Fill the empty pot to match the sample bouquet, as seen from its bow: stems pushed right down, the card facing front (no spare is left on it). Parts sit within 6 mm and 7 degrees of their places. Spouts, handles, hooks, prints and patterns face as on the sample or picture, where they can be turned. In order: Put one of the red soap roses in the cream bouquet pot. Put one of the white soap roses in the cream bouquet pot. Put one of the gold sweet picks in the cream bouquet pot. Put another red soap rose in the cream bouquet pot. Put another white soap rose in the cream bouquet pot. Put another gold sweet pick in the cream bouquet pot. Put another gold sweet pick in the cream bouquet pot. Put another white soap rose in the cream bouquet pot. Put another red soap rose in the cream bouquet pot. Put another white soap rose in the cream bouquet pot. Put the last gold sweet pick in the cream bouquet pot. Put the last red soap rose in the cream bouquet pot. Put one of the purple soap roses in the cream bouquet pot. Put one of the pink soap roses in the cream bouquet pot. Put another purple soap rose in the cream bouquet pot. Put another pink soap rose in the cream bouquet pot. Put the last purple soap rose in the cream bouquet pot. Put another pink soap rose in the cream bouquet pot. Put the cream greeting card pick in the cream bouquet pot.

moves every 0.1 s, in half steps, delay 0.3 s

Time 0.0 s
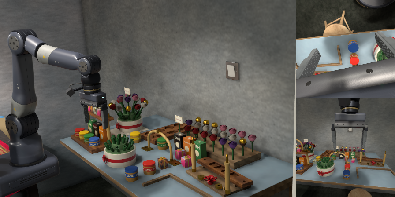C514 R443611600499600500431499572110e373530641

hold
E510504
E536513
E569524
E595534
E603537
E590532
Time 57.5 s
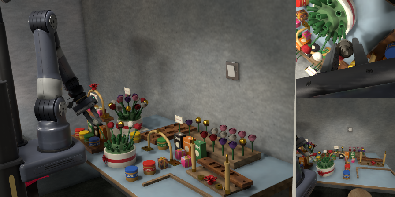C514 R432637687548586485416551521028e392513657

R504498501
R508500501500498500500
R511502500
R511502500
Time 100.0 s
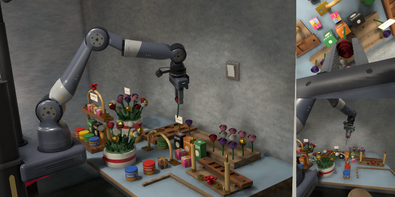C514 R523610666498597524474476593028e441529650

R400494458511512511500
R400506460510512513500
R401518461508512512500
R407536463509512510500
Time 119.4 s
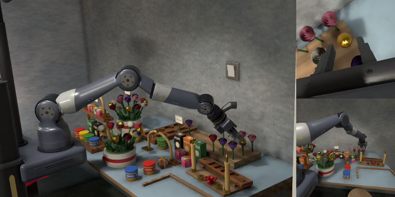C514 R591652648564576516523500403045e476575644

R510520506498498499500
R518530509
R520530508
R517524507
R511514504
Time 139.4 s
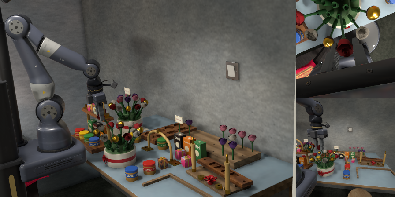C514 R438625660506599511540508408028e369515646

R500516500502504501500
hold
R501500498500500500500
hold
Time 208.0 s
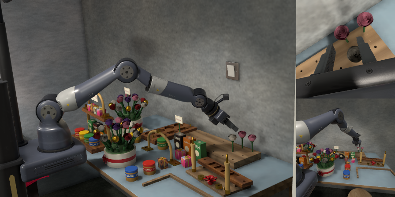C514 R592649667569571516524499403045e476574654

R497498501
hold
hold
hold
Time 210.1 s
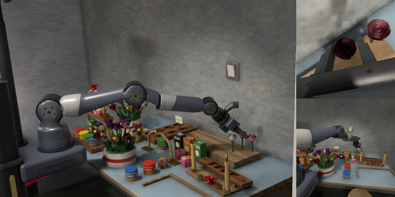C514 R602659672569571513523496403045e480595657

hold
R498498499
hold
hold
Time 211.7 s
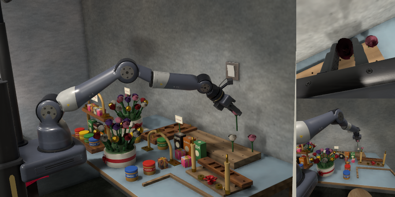C514 R593629672567570524538494408028e474569654

R403458496499470497500
R397464498499468497500
R396472497499468497500
R396476497497466497500
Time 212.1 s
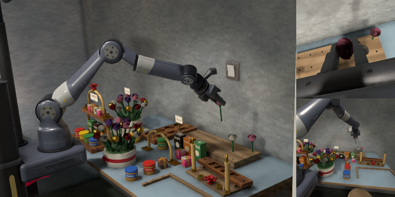C514 R571615672563568538558492419028e457542649

R395476499497466497500
R393478498499466497500
R391478498499464497500
R391478498499462497500
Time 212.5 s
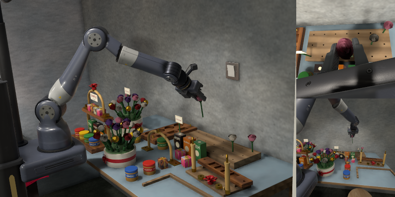C514 R551610671555567550574489434028e446533646

R391478498499464497500
R391478498497464497500
R389478497497462497500
R392480496499462497500
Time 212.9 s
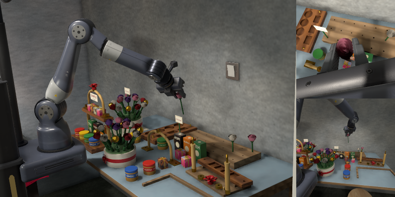C514 R528605671543566562588486455028e433524644

R392480496499464497500
R392482496497464497500
R390486495497464497500
R390490495499466497500
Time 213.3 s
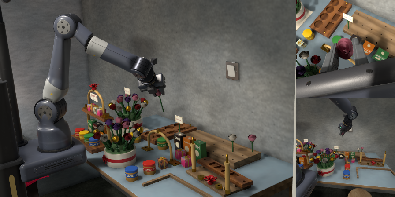C514 R504601671527565571596482480028e420518643

R390496495498466499500
R388506494498468499500
R391514493499468497500
R395528493497470497500
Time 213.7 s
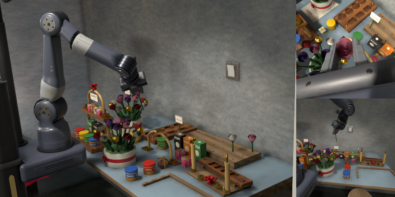C514 R476598670509566575597478508028e403514645

R403544494496472499500
R418562495498472499500
R433578495498474499500
R455582495498480499500
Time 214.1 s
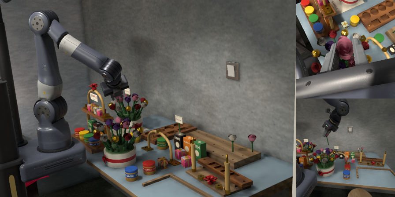C514 R456602669496566575593475526028e395513647

R474578496496484499500
R488558497496488499500
R496534499498492499500
R498516499
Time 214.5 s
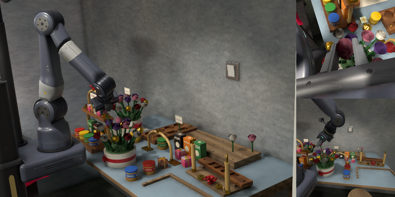C514 R443621668484567572586474543028e405514643

hold
hold
hold
hold
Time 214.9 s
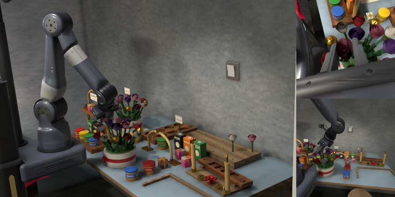C514 R442626668481568571585474547028e410515642

hold
R503502499
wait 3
R502502501
R503504503
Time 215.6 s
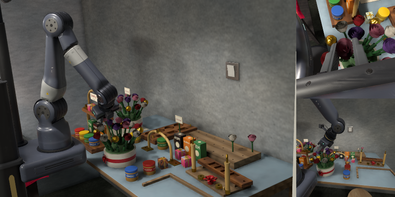C514 R443626668481568571585474547028e410516642

R505508504
R504510501
R504510501
R502510501
R502510501
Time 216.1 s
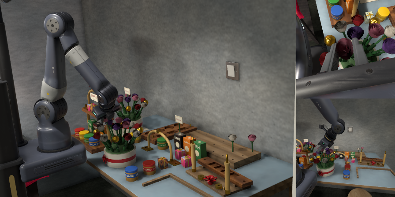C514 R443627669481568571585474547028e412516641

R502510501
R502512501
R504512501
R504512501
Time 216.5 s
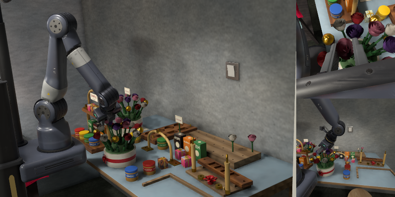C514 R444629669481568571585474547028e415517640

R504512501
R504514501
R504514501
R503514503
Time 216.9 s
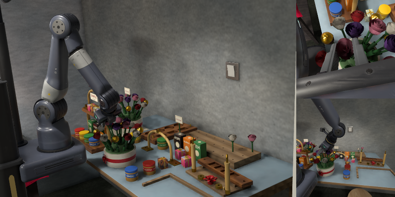C514 R444631669481567571585474547028e417518640

R503514503
R504514501
R504514501
R504512501
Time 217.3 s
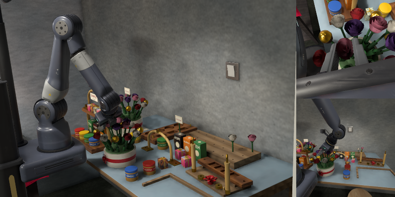C514 R445634669481568571585474547028e421519639

R500500500
hold
hold
hold
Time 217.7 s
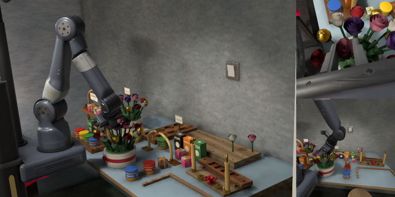C514 R445635670481567572585474547028e423520638

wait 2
R502498501501500498512
R501498498
R501498498
R501498498
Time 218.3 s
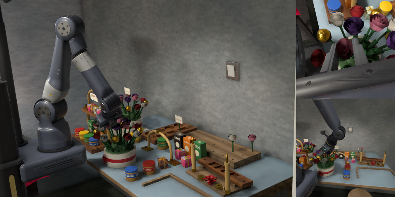C514 R445635670481568571585474547028e422520639

R501498498
R500496496
R502486490
R505472483
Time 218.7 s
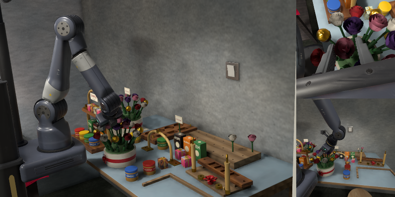C514 R446635669482568571584474546040e422519639

R514450471497500501500
R525434465496500500481
R551442486492500499500
R578464514488500497500
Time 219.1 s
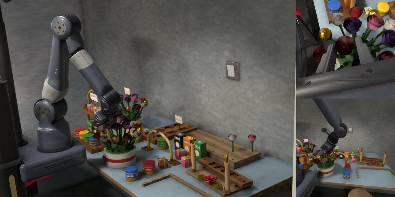C514 R446630666482568571585474547040e419518639

R588490539484500498500
R586508554484502498500
R585520562482502497500
R583524561481500494500
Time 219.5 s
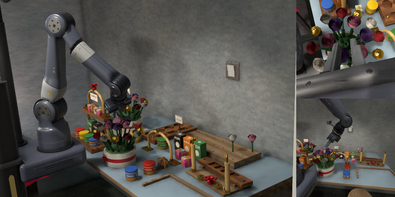C514 R462620666483575564584478549021e414517643

R582526560481500494500
R581526562480502496500
R583526563480502496500
R582526560481500494500
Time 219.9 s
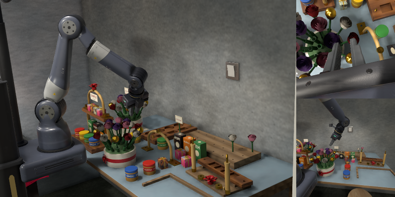C514 R480625679484584552584483552021e426520649

R582526560481500494500
R580524560480502496500
R581524562480502496500
R580526560481500494500
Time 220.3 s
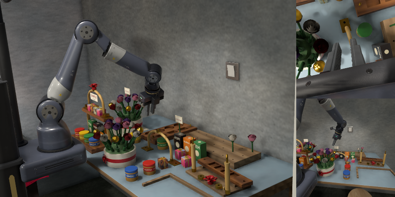C514 R496630691486591540584489554021e435526656

R578524559483500495500
R578524559484500496500
R573522555486500497500
R563518548490500498500
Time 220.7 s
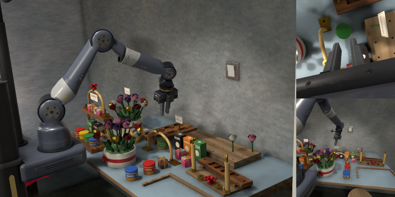C514 R514635704489596526584495555021e448537666

R545512533494502498500
R527506519497502497500
R512500509499500497500
hold
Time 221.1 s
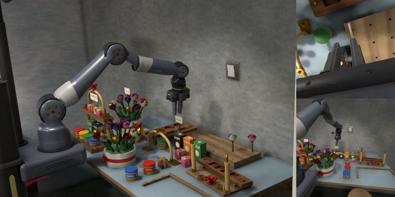C514 R529640716490598516584500555021e460553676

R499500497
hold
hold
hold
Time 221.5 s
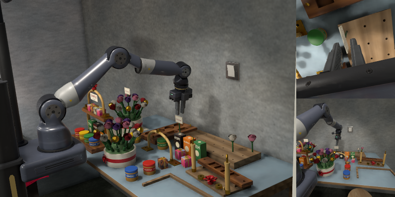C514 R532640718491598515584500554021e462558679

R496498499
hold
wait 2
R494516498501500498500
R492534499501500496500
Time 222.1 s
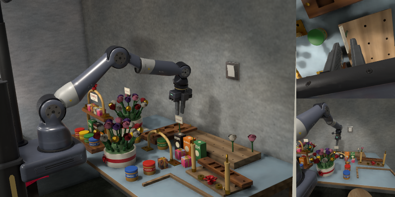C514 R531640717491598515584499554021e462557679

R492542503
R494538504501500498500
R495526502
R497512501
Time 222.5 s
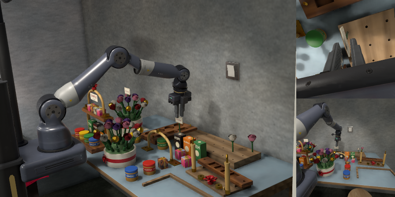C514 R531645718492598516584498554021e462557679

R497504501
hold
R498498499500500500495
hold
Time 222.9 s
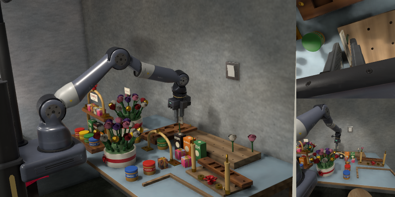C514 R530651718493598516584497554021e463559680

R499500497500500500495
R498500499500500500495
R498498499500500500496
R498498499
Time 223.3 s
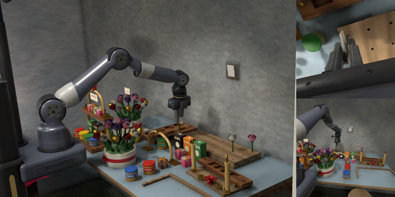C514 R530651718493598516584497554012e463559680

R499498497500500500497
hold
hold
hold
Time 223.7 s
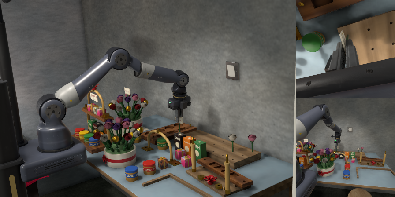C514 R530651718493598516584497554003e463559680

R498484499
R498466499
R498440499
R497418497
R488404491
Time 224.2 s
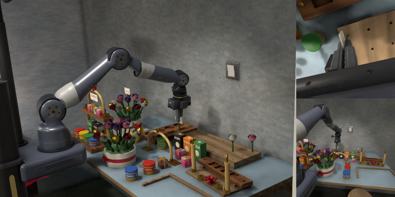C514 R530650718493598516584497554003e462559680

R476402484500502500500
R464408477
R453412471499502502500
R446424463499502502500
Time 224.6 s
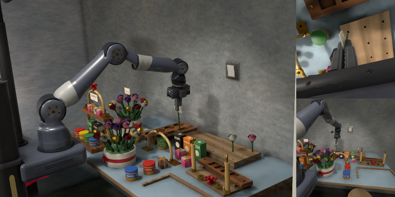C514 R529633718493599516584497554003e458552678

R439430459499502502500
R432436456499504502500
R426442453
R422446452500502500500
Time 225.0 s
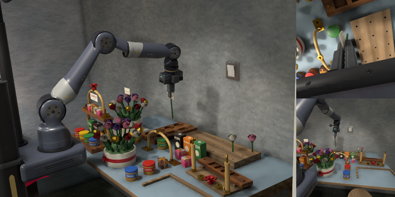C514 R519615712493599516585498553003e447538672

R423452450499502502500
R420456447499504502500
R420460447
R417466448499502502500
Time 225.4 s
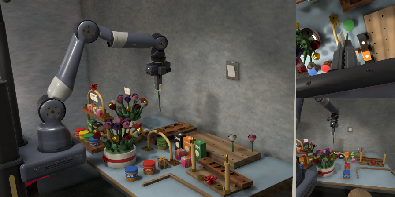C514 R504602702493598516586498551003e431524664

R416472447499502502500
R414480445499502502500
R414492445499502502500
R418514446499504502500
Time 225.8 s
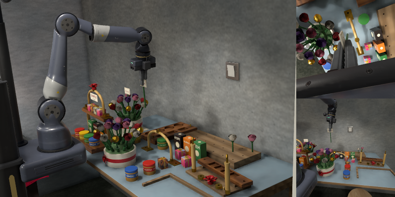C514 R484593689493598516587499549003e408515654

R423534450
R438558460499502502500
R453578471
R473584481497502501500
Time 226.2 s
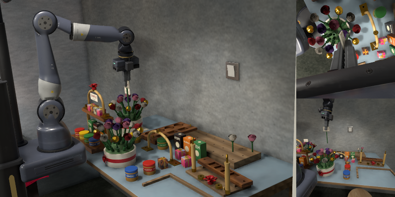C514 R465594678493598516588499547003e390513649

R485574490
R493554495
R499532497
R501514498
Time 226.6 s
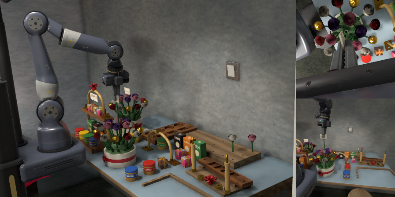C514 R457608673492598516589500546003e388513648

R500504500
R500500500
hold
hold
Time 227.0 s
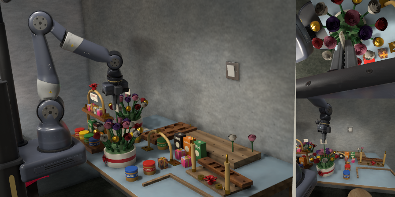C514 R456616672492599515589500546003e391513649

hold
hold
R502500501
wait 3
R501506498
R501512498502500501500
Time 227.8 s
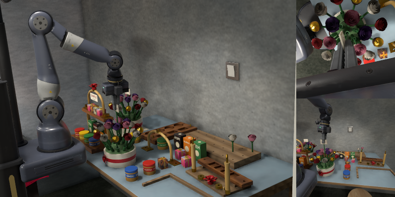C514 R456616672492599515589500546003e392513649

R501518498
R501520498
R500522500
R500524500
R501528498
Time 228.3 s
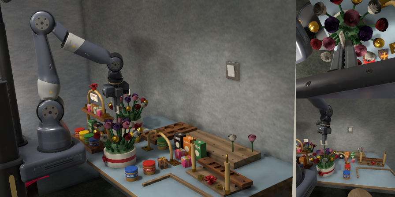C514 R456619672492598516589500546003e394513650

R501532498
R501528498
R500520500
R500514500498500499504
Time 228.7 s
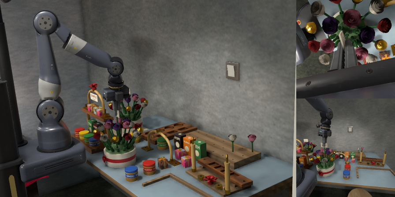C514 R456624672491598517589500546003e398513650

hold
hold
hold
hold
